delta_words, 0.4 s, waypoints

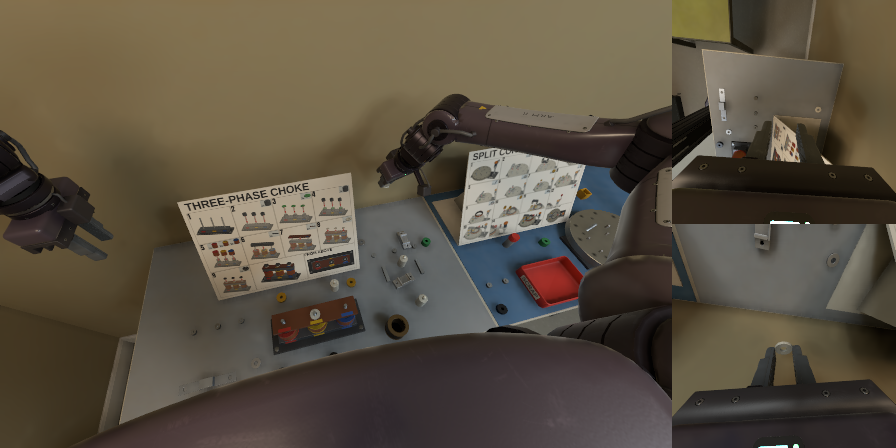R 150 532 523, -19 91 36, -88 0 -48, 22. L -439 403 232, 0 100 0, -24 0 97, 33. Base. Camera 713, 0 82 57, 100 0 0

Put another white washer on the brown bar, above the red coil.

R left 81 up 68 near 97 ccw 19 close 6 L left 1 tipaway 0 B500500500
